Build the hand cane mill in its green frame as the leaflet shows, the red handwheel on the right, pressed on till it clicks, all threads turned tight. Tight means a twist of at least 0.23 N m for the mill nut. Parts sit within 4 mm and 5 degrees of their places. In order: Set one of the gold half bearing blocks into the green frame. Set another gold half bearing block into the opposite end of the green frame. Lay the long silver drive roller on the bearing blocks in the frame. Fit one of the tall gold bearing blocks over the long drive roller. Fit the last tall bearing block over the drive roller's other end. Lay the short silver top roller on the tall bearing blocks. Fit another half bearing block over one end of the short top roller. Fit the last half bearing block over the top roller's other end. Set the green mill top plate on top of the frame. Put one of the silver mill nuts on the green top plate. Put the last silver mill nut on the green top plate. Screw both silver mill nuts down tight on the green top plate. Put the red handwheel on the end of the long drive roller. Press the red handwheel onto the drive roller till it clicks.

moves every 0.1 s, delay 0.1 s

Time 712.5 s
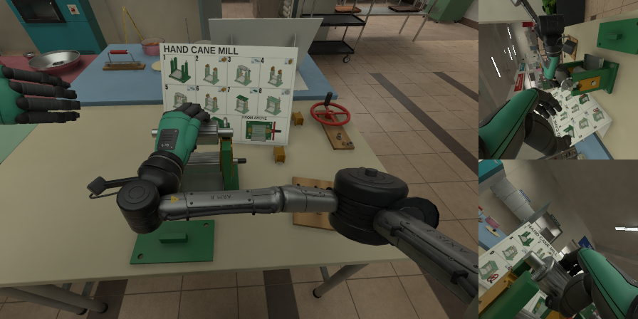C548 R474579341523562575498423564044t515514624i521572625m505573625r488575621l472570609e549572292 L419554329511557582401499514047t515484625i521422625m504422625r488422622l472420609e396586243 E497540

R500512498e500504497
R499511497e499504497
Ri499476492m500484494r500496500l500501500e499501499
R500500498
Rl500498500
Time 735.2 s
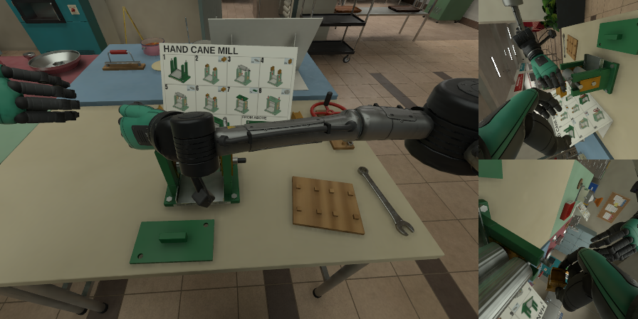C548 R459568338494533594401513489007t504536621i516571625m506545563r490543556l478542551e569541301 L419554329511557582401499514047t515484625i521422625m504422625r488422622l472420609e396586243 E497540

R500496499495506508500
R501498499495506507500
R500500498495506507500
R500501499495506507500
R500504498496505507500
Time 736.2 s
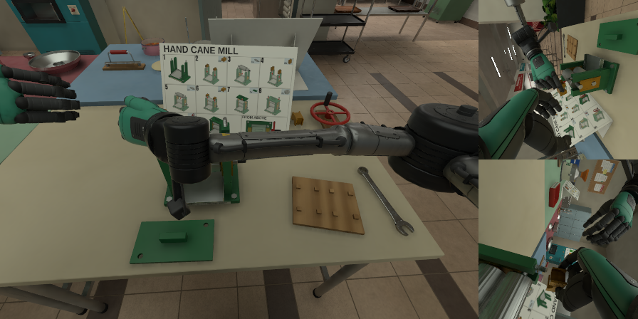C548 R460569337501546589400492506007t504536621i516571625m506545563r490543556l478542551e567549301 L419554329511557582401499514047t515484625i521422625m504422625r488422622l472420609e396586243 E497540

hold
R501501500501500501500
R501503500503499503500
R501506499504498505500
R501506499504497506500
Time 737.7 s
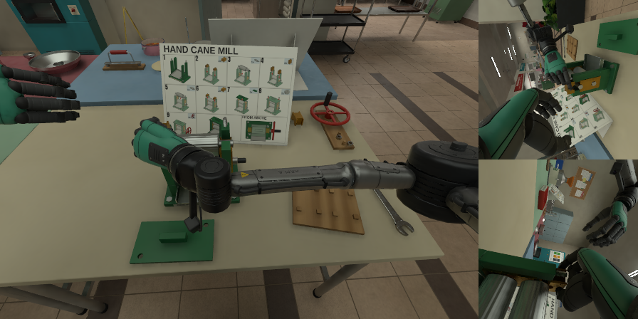C548 R459578337488535593403477497006t503536620i516571625m506545563r490543556l478542551e574561296 L419554329511557582401499514047t515484625i521422625m504422625r488422622l472420609e396586243 E497540

hold
Rt515536480i510445468
L500500501
Rt511528488i506456480
Rt504510497i501483496
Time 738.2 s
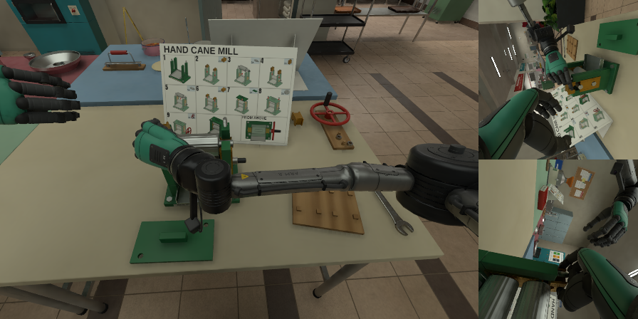C548 R459578338488535593403476496006t502537620i516571625m506545562r490543556l478542551e574562296 L419554329511557582401499514047t515484625i521422625m504422625r488422622l472420609e396586243 E497540

Rt500499500i500501500
Rt501499500i500502500
Rt501499500i500502500
Rt501498500i500502500
Rt502493501i500505500m500499502r500499501l500499501
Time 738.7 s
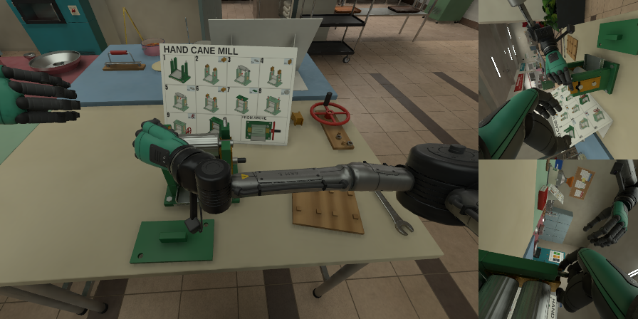C548 R459578337488535593403476497010t502535620i516573625m506545563r490543556l478542551e573562296 L419554329511557582401499514047t515484625i521422625m504422625r488422622l472420609e396586243 E497540

Rt506484503i499508500m500497505r500499502l500500503
Rt509485503i499506500m500499506r500498506l501498505
Rt509489503i499502500m500499511r500499504l500499503
R500505502t506495501i499498500m500500511r500499507l501498505
R499496502t506496501i500497500m500501510r500499505
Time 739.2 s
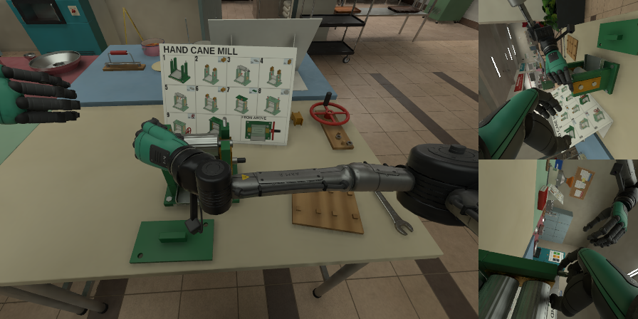C548 R459578337488535593403476496027t509520623i515580625m506543567r490541560l478540555e573562296 L419553329511556582401499514047t515484625i521422625m504422625r488422622l472420609e396586244 E497540

R499487503t507496501m499502510l501499503
R498477502i500499500m499502507l500500502e499485506
R500475500t502499500m500500499r500500501l500500501e500483506
R500482498t499501500m500500497
Rm500500496
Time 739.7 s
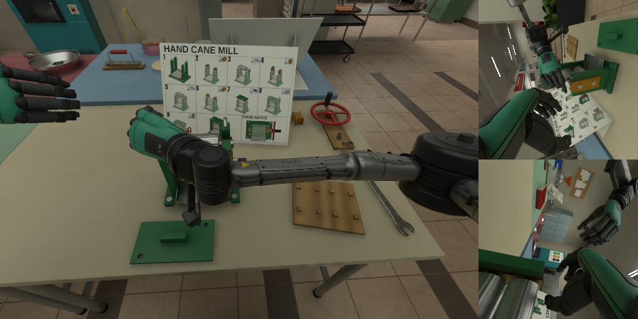C548 R459571337488535593403477497031t517515624i515578625m506544579r490540566l478539559e574557297 L419554329511557582401499514047t515484625i521422625m504422625r488422622l472420609e396586243 E497540

Rm500500498
Rm500499498
hold
R501500500
hold
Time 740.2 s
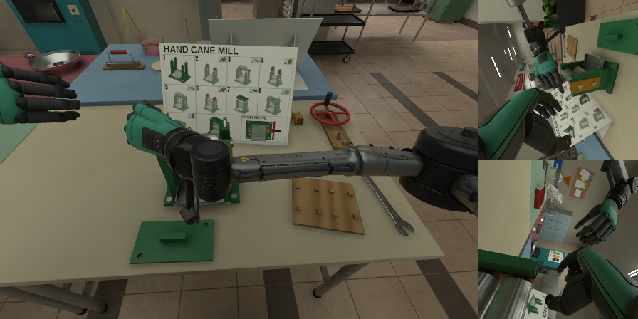C548 R459569337489535593403477497029t515516624i515578625m506543574r490540566l479539560e573556298 L419554329511557582401499514047t515484625i521422625m504422625r488422622l472420609e396586243 E497540

Re500515495
Re499529489
Re497537485
R500499500e495537483
Re493537482
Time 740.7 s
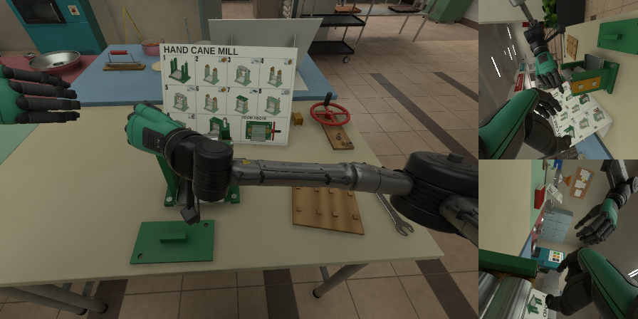C548 R459570337489536593403477497029t515516624i515578625m506543574r490540566l479539560e573565294 L419554329511557582401499514047t515484625i521422625m504422625r488422622l472420609e396586243 E497540

R500499500e492535480
R500499500501500501500e490534479
Re490529480
R500500500e493519487
Re497507494
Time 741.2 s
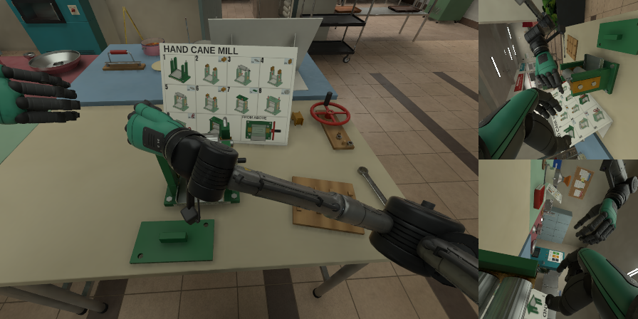C548 R459569337488535593403477497029t515516624i515578625m506543574r490540566l479539560e569581285 L419554329511557582401499514047t515484625i521422625m504422625r488422622l472420609e396586243 E497540

hold
hold
hold
R506499510499500498500t500497500i500503500 L490500500500497500500
R512498521497499497500 L479500499500494500500
R519496533496498496500 L467500498499491500500
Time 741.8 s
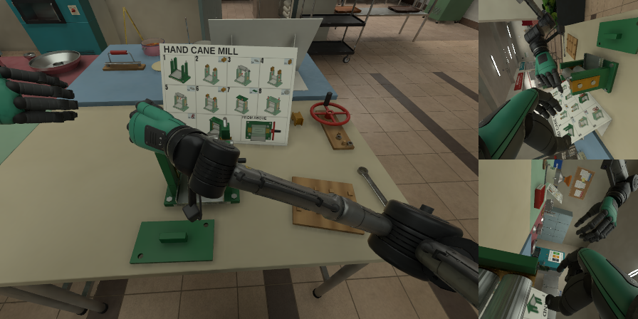C548 R461569340489536593402478497031t515515624i515579625m506543574r490540566l479539560e568583284 L416554329509557582401499512047t515484625i521422625m504422625r488422622l472420609e396586243 E497540

R522496539495498495500 L461500498499490500500
R524495543495498495500 L456500498500488500500
R523495541495498495500 L454500498500487500500
R519496535496498495500 L455500498500487501500
R515496526496499496500 L458499499500488501500
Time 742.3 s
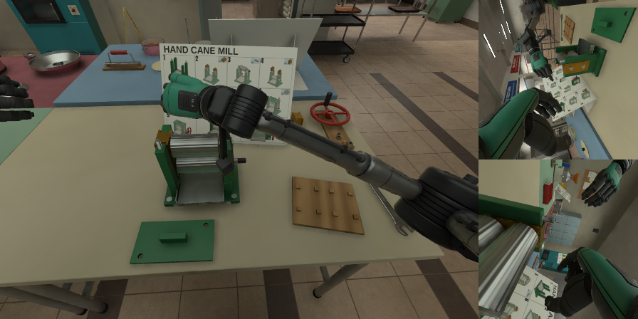C548 R471568359489544589401486495033t515514624i515580625m506543574r490540566l479539560e577570290 L395554328494557582400500493047t515484625i521422625m504422625r488422622l472420609e394585239 E497540

R508498514 L465500499500490500500
L474499499500493500500
R500500500 L486500499
L495499499500498501500
hold
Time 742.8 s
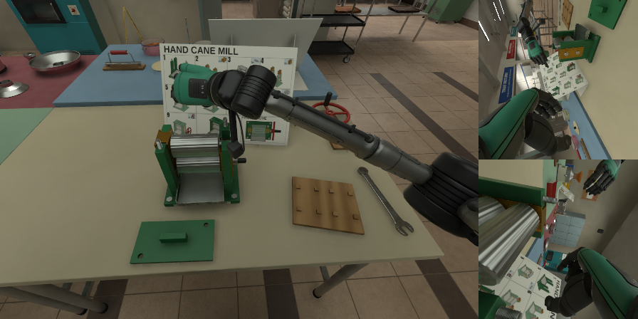C548 R474567364490547588401488495033t515514624i515580625m506543574r490540566l479539560e579565293 L382554328484557581402500481047t515484625i521422625m504422625r488422622l472420609e392584237 E497540

hold
L500500500
B501497500
B502489500
B505477500
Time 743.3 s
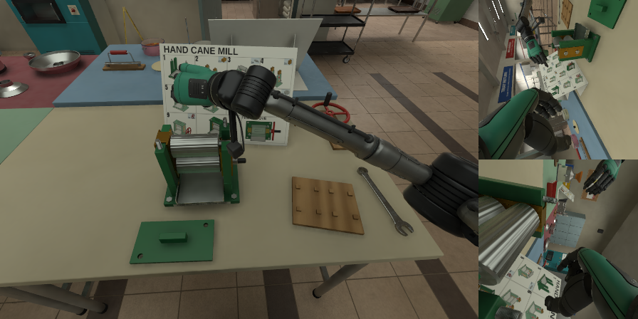C548 R475567364490547588401488495033t515514624i515580625m506543574r490540566l479539560e579565293 L382554328483557580402500480047t515484625i521422625m504422625r488422622l472420609e392584237 E497540

B508465500
B511453500
B512444500
B514437500
B515433500
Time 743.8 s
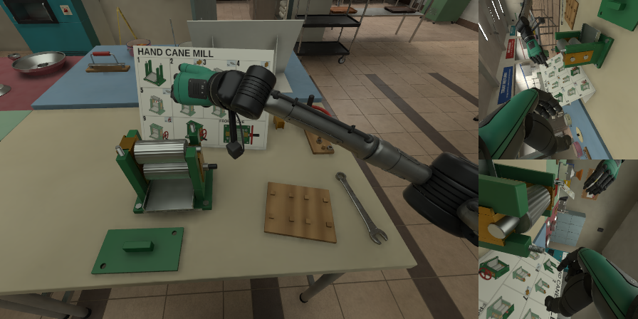C548 R474568364490547588401488495033t515514624i515580625m506543574r490540566l479539560e576565292 L382554328483557580402499480047t515484625i521422625m504422625r488422622l472420609e389584236 E497540

B515431500
B514432500
B514435499
B513440499
B511449500
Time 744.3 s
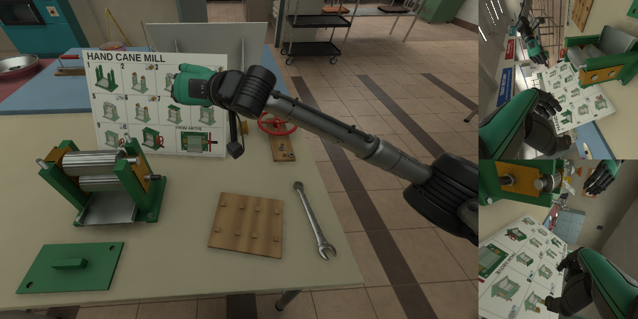C548 R474567364490547588401488495033t515514624i515580625m506543574r490540566l479539560e575565292 L382554328483557580402499480047t515484625i521422625m504422625r488422622l472420609e388584236 E497540

B509460500
B507472500
B504484500
hold
hold
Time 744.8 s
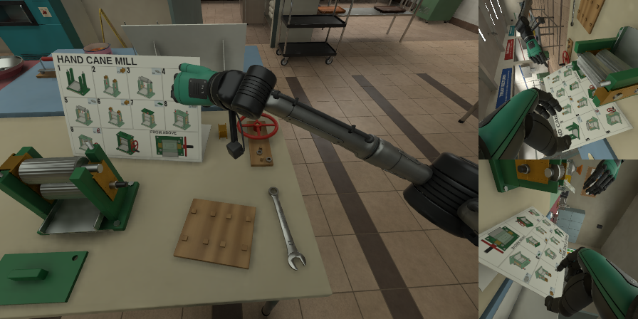C548 R474567364489547588401488495033t515514624i515580625m506543574r490540566l479539560e578565292 L382554328483557580402499480047t515484625i521422625m504422625r488422622l472420609e390584237 E497540

hold
hold
hold
E503499
E522495
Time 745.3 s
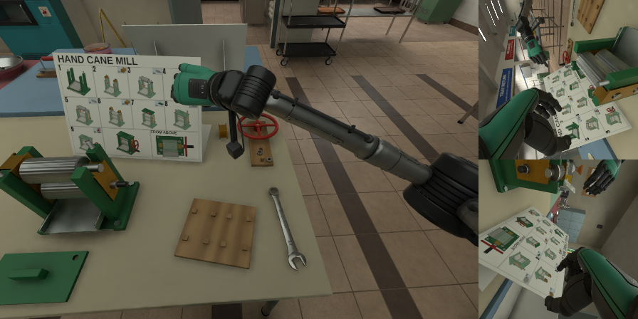C548 R474567364490547588401488495033t515514624i515580625m506543574r490540566l479539560e578565292 L382554328483557580402499480047t515484625i521422625m504422625r488422622l472420609e391584237 E497540

E552487
E583480
E601476
E596477
E569483
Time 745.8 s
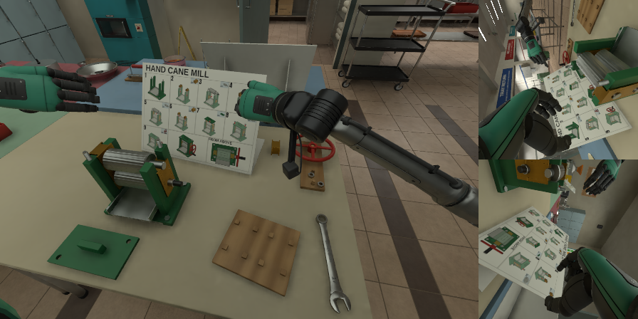C543 R517569365517547587404488525033t515514624i515580625m506543574r490540566l479539560e594566264 L418556358509557582401499511047t515484625i521422625m504422625r488422622l472420609e399585269 E515536

hold
hold
hold
hold
hold
hold
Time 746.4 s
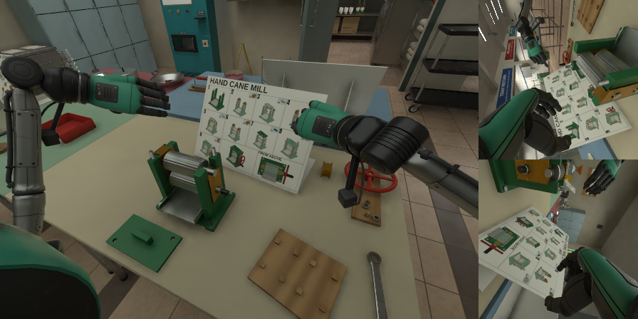C540 R542570359533547582410488542033t515514624i515580625m506543574r490540566l479539560e599567246 L443557371524557579404499529047t515484625i521422625m504422625r488422622l472420609e408586286 E526533

R508502499499501496500
R519504499498502492500
R532505501496502488500
R541505504494502487500
R546508509493502489500
R545514515493500494500
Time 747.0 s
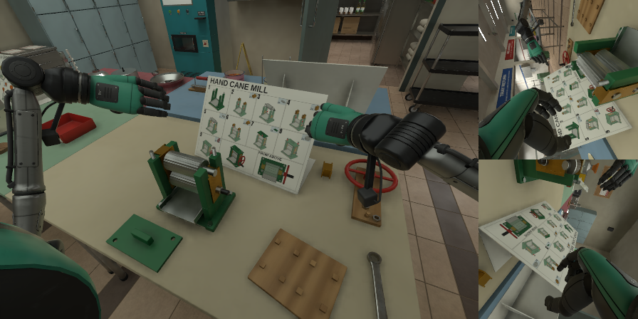C540 R553572359541546579411503545033t515514624i515580625m506543574r490540566l479539560e603562244 L443557371524557579404499529047t515484625i521422625m504422625r488422622l472420609e408586286 E526533

R535525519494499499500
R524535522495498503500
R510544521496497505500
R503547519498497507500
R497548517499497507500
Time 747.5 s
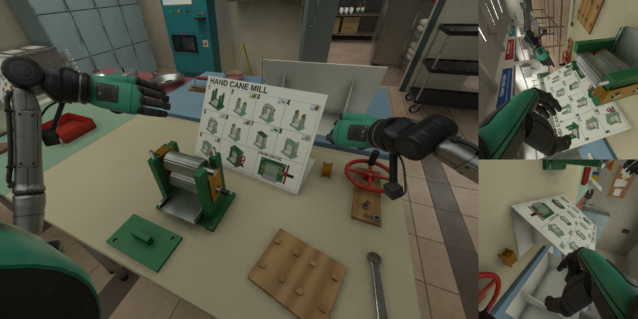C540 R568586368541553575410509542033t515514624i515580625m506543574r490540566l479539560e603560246 L443557371524557579404499529047t515484625i521422625m504422625r488422622l472420609e408586286 E526533

R494546514499497507500
R493537512499497505500
R495529508499498504500
R497515505
hold
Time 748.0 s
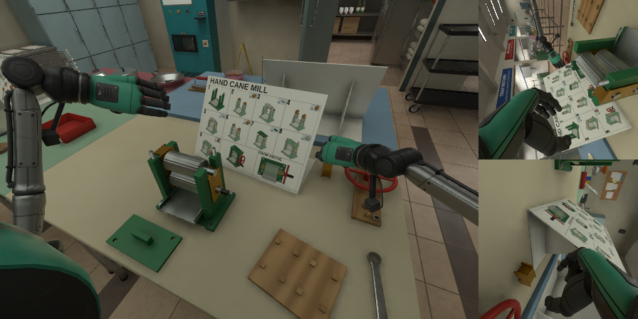C540 R566607375531558575408501538033t515514624i515580625m506543574r490540566l479539560e595566251 L443557371524557579404499529047t515484625i521422625m504422625r488422622l472420609e408586286 E526533

hold
hold
R500509502t500505500i500495500
R500518505500499500500t501513499i501488499m500500499r500500499l500500499
R501525507t500502500i500498500m500501500r500500501l501500500
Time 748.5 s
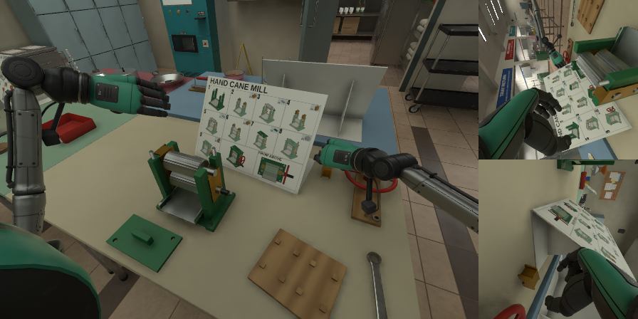C540 R566611376531558575407500538030t515516624i515578625m506543574r490540566l479539560e594567251 L443557371524557579404499529047t515484625i521422625m504422625r488422622l472420609e408586287 E526533

R502525507t500506499i500494499r499500500
R502524507t499496501i499503501m500500501r500500501
R502520505
R502511503
R501505501t500499500
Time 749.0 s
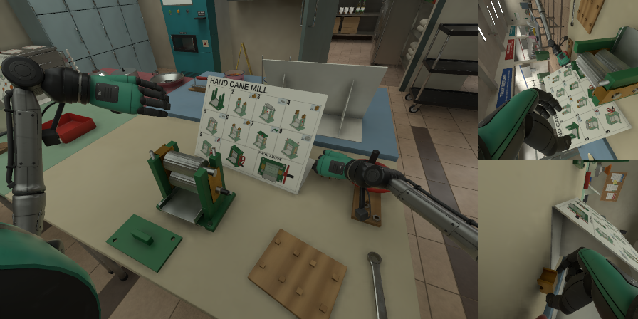C540 R566622379530559575407500537026t515518625i515575626m506543575r490540566l479539560e587572254 L443557371524557579404499529047t515484625i521422625m504422625r488422622l472420609e408586286 E526533

hold
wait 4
R501499500
hold
R501499500
hold
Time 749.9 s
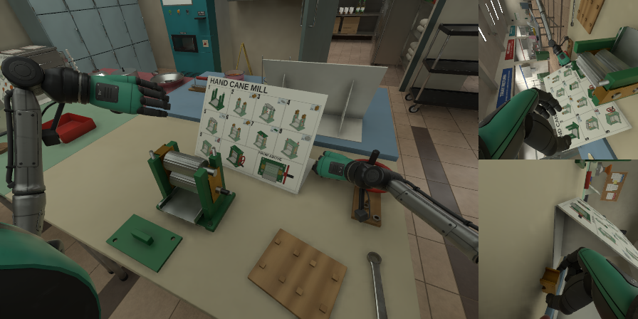C540 R567622379530558575407500537026t515518625i515576626m506543575r490540566l479539560e586572255 L443557371524557579404499529047t515484625i521422625m504422625r488422622l472420609e408586286 E526533

hold
Rt500506500i500494500
hold
Rt500506500i500493500
Rt500505500i500493500
Rt500505500i500493500
Rt500505500i500493500
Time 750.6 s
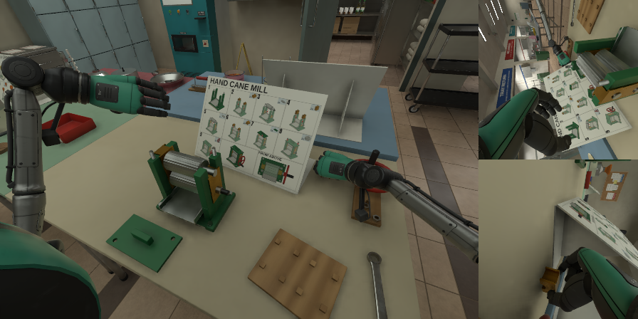C540 R567622379530558575407500537016t515525625i515569626m506543574r490540566l479539560e586572255 L443557371524557579404499529047t515484625i521422625m504422625r488422622l472420609e408586286 E526533

Rt500510498i501489497m500500499r500500499
Rt503529489i505471488m500500497r500500497l500500498
Rt506546476i509456474l500500497
Rt507550471i511453469m500500497r500500497
R500493500t507550471i511452468m500500497r500500497l501500497
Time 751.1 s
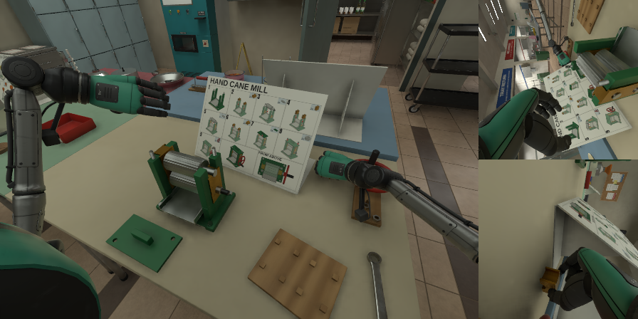C540 R567622379530558575407500537011t515528624i515565626m506543572r490540564l479539557e586572255 L443557371524557579404499529047t515484625i521422625m504422625r488422622l472420609e408586286 E526533

R499483500m500500497r500500497
R498471495t506544474i512447466m500500497r500500497l501501498e519484496
R496464484500498498500t505539477i513443464m500500497r500500497l500500498
R495460473499496496500t503536479m500500497l500500498
R492458467499495495500m500500497r500501497l500500498
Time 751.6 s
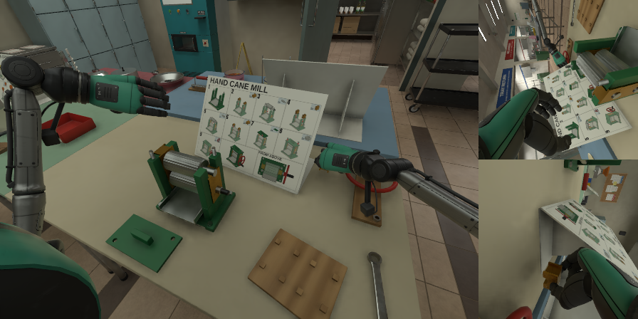C540 R566611375530558576407502536007t517537622i514573625m506543567r490540560l479540554e593567252 L443557371524557579404499529047t515484625i521422625m504422625r488422622l472420609e408586286 E526533

R488458465499496495500
R485459465499496495500m500501498l500501499
R482459467499495495500
R480460468499495495500m500501498r499501499l500501499
R476461470499495495500
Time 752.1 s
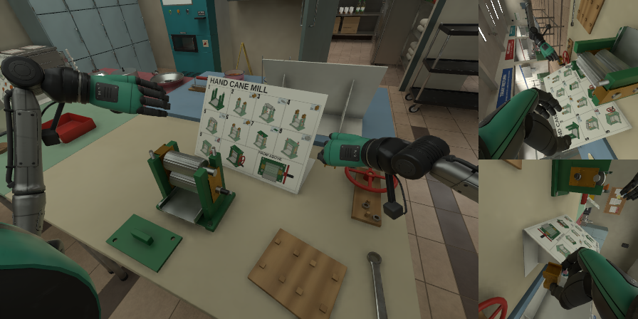C540 R559591359529556577405511528007t517537622i514573625m506544564r490541557l479540552e606560242 L443557371524557579404499529047t515484625i521422625m504422625r488422622l472420609e408586286 E526533

R472462472499496495500
R468463475499496496500t502536479r500501499l500501499
R464465477499496496500
R460467480499497496500
R457470483500497496500
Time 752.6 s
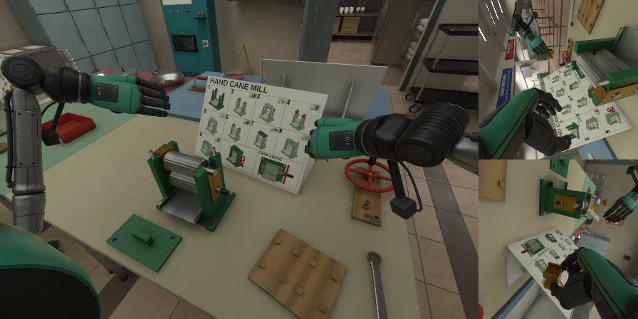C540 R544574346528555579404519521007t516537622i514574625m506545563r490542556l478542551e608553242 L443557371524557579404499529047t515484625i521422625m504422625r488422622l472420609e408586286 E526533

R454473487500498497500
R452477490500498498500
R449480493e474486530
R448484496500500499500t502536480i513440464r500501500
R447487499500501500500
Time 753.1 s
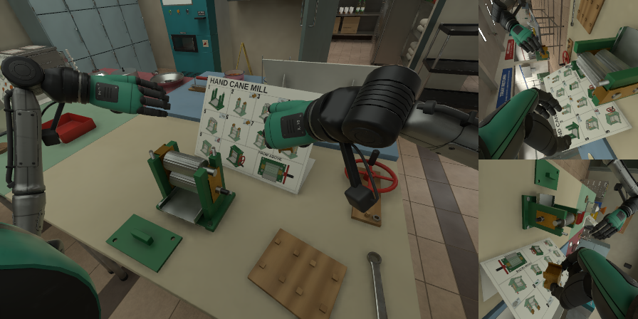C540 R520562341528554579404522519007t516537622i514574625m506545563r490542556l478542551e599548254 L443557371524557579404499529047t515484625i521422625m504422625r488422622l472420609e408586286 E526533

R447491501500501501500
R447495504501502502500
R447499506501504503500
R447503507501505505500e454497521
R447508507501507507500e457489517
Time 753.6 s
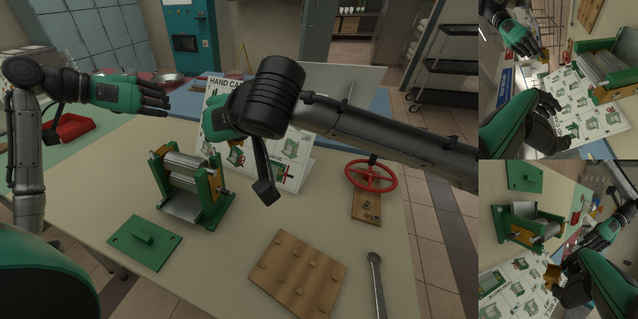C540 R494559343531554578405520524007t513537622i514573625m506545563r490543556l478542551e580544268 L443557371524557579404499529047t515484625i521422625m504422625r488422622l472420609e408586286 E526533

R453513507502509510500e462483513
R464517505503511511500e471483508
R479517502502511511500e481492504
R491514499502509510500e491502502
R499510498501506507500
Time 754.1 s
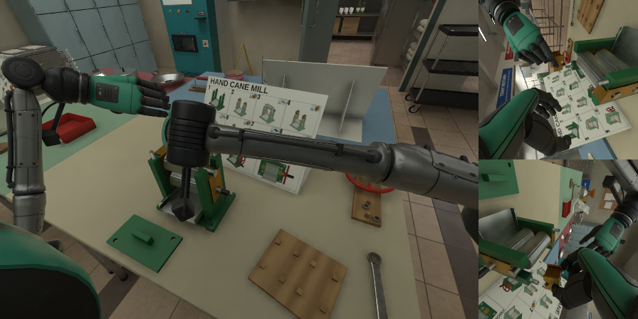C540 R476567346535557574408504540007t513537622i515573625m506545563r490543556l478542551e562538274 L443557371524557579404499529047t515484625i521422625m504422625r488422622l472420609e409586286 E526533

hold
R501500500t507536480
hold
hold
hold
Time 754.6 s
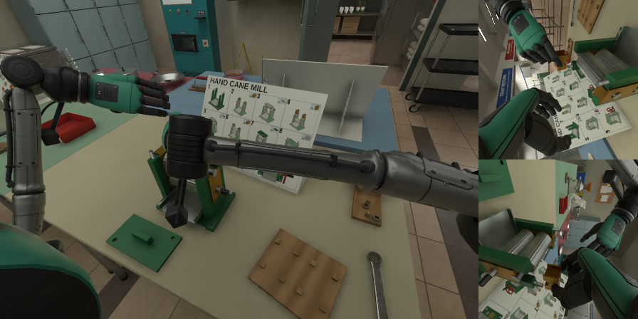C540 R476568345535558573410500543008t513536622i515573625m506545563r490543556l478542551e562540274 L443556371524557579404499529047t515484625i521422625m504422625r488422622l472420609e408586286 E526533

hold
R503500499501499503500
R506501498502498506500
R508503497503497506500
R506506497503497506500
R503513498
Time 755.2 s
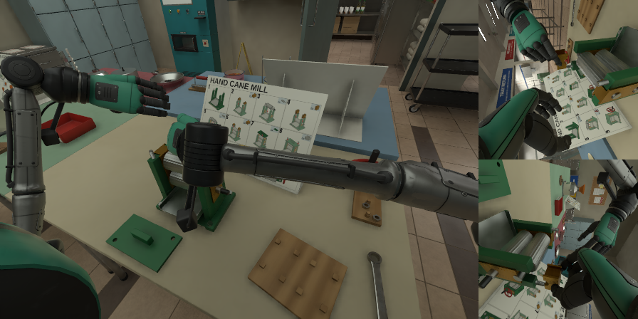C540 R478569345529558576409493540008t513536622i515573625m506545563r490543556l478542551e566542273 L443556371524557579404499529047t515484625i521422625m504422625r488422622l472420609e408586286 E526533

R501518499
R500514500
hold
hold
hold
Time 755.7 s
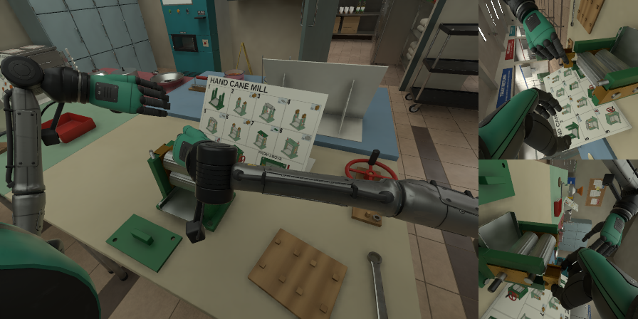C540 R478575345527558577409491539008t513536622i515573625m506545563r490543556l478542551e568547272 L443556371524557579404499529047t515484625i521422625m504422625r488422622l472420609e408586286 E526533

hold
R500504499
R500510499500501500500t507536481
R500514500
R500513500
R500508499500500499500
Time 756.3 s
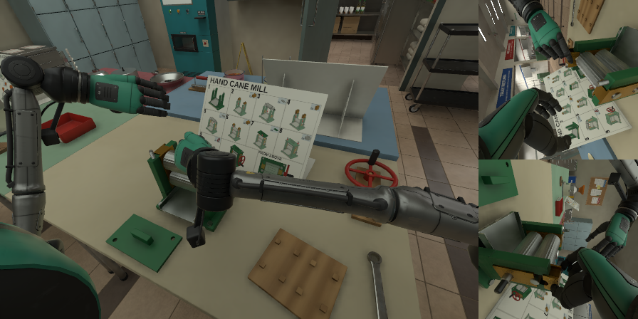C540 R478579345528558576409491540008t514536623i515573625m506545563r490543556l478542551e568549272 L443556371524557579404499529047t515484625i521422625m504422625r488422622l472420609e408586286 E526533

hold
hold
hold
R501499500t502520492i505465489
Rt500500499i500499500
Rt500499500i498501500
